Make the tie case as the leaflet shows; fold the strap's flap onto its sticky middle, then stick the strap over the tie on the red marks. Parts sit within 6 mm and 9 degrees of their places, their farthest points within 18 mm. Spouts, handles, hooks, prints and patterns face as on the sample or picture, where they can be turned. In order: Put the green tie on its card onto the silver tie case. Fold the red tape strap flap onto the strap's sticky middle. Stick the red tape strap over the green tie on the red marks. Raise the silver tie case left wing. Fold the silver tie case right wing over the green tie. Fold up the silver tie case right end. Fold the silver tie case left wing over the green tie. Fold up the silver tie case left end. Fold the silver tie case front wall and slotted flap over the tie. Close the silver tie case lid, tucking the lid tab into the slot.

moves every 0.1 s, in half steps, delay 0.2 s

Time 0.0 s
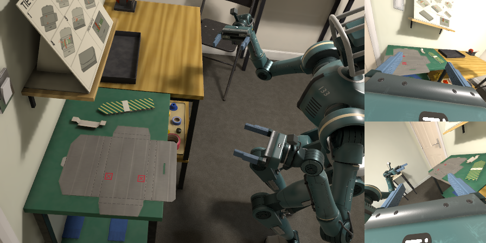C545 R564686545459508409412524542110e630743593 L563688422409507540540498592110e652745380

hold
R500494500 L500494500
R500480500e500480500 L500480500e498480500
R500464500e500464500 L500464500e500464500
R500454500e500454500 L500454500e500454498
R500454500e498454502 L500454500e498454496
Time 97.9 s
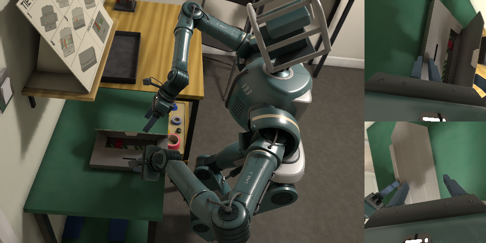C545 R488733467453583471498532595088e521662554 L483742430451577542501453588016e545678345

R496546504470500498500e512560544
R498530496480500500500e506540522
R498514486e496518494
R498504478504500500500e488498474
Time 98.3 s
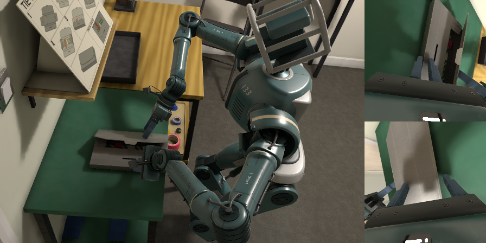C545 R488742467454576454499551586088e523675562 L483742430451577542501453588016e546679345

R498500474512498498500e484488460
R498498474518500500500e482478446
R500496474524500500500
R500498470526498500500
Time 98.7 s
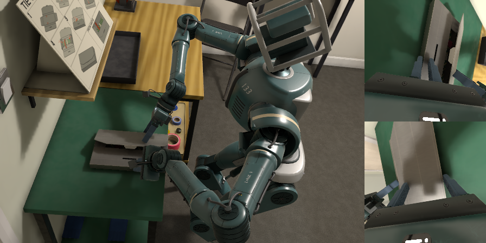C545 R488742463453579460499545589088e520673555 L483742430451577542501453588016e545678345

R502500470524498500500
R500502476516498500500
R500502482510498498500
R498500486
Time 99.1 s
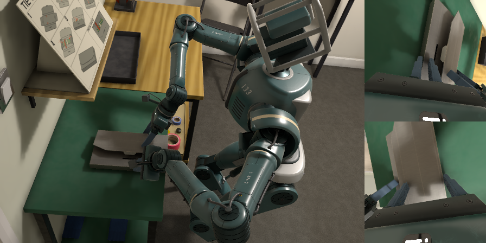C545 R488742458453585474499528596088e517668542 L483742430451577542501453588016e545679345

R498500490500500500500
hold
hold
hold
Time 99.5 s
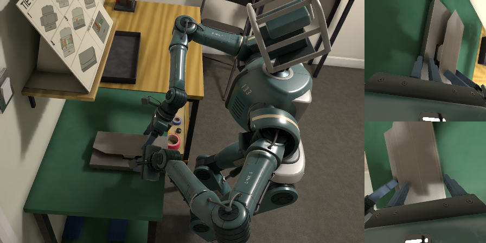C545 R488742457453585477499526597088e517667540 L483742430451577542501453588016e545679345

R500500492502498500500
R500502490506498500500 L502532498
R500504490508498500500
R498504492508500500500
R498504492508500498500
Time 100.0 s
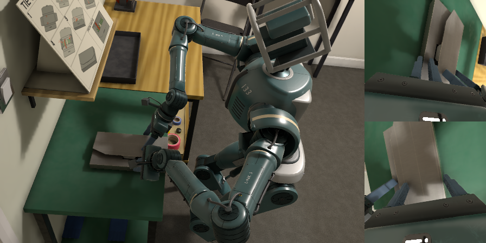C545 R488743457453586481498521598088e517667537 L483742430451577542501453588016e545679345

R500504492508500498500
R500504492506498500500
R500504490506498500500
R500504490506500500500
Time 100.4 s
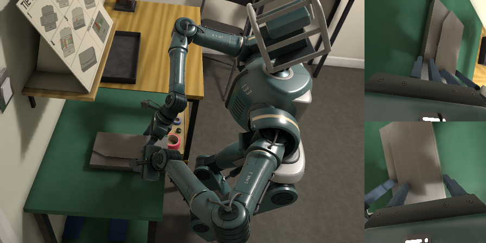C545 R488743457453587487499514599088e516666533 L483742430451577542501453588016e545679345

R500504492506500500500
R500504492
hold
hold
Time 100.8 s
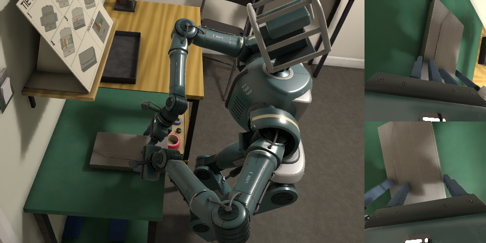C545 R488743456453588491499510600088e516666531 L483742430451577541501453588016e545679345

R500482498500498500509 L500512498494500494506
R504460506500496502516e508466514 L500490496494500494515
R512438530504492510500 L498472494494502500500
R526430550504488516508 L496458488492504506517
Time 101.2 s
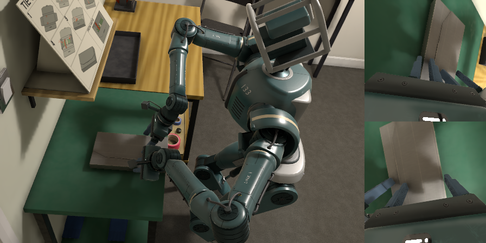C545 R488741456452587490498510599097e516665531 L483742430453578540500454589023e545678345

R528436554504488518500 L496462480488504508500e516480492
R524450546506490516500 L496466474486506508519e520486490
R516470528504494510500 L496470470484506510500e522494490
R508486514502496504500 L498472468484508512519
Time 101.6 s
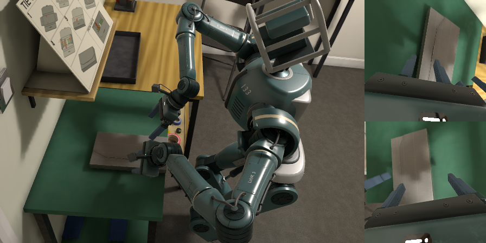C545 R493726467443581488488506599110e522652542 L482734426450579536505461592054e548675344

L498472470484508512500
L498472472484508512515
L496476474486506510500
L496480478490506508504
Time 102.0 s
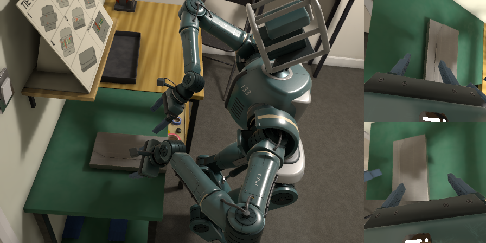C545 R494724468442580488486505599110e523650544 L482727420445578530514473595082e554675341

L498486486492504506500
L500492492
L500498496498500502500
hold
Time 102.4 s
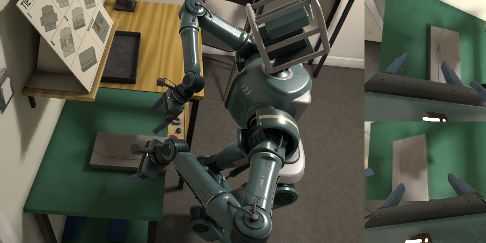C545 R495724468442580488486505599110e523650544 L481724417443577527518479596086e556676341

hold
R500500500
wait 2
R502500500 L502500502
R502498500
L502498500
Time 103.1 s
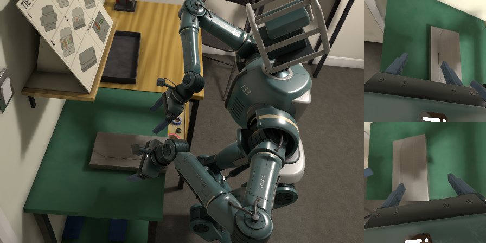C545 R495724468442580488486505599110e523650544 L481724416442577527518480596086e557676340

hold
L500500500
hold
hold
